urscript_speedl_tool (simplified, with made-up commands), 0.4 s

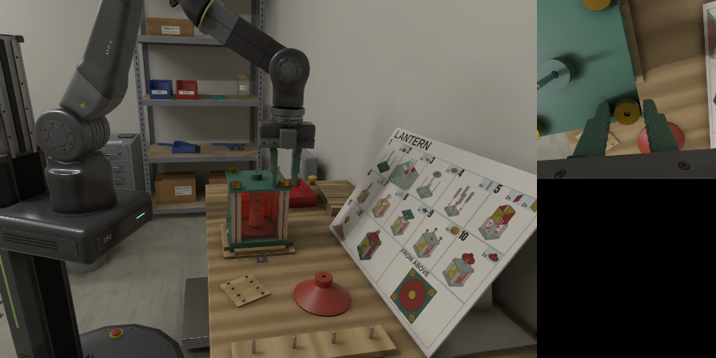R 40 236 693, 0 100 0, 100 0 5, 32. Base. Camera 406, 1 32 95, 100 -3 0

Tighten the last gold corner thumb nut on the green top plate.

speedl(in_tool([-0.001, -0.001, 0.000, -0.01, -0.01, -1.80]), a=5)
rq_move(254)
set_base([0.000, 0.000, 0.000])
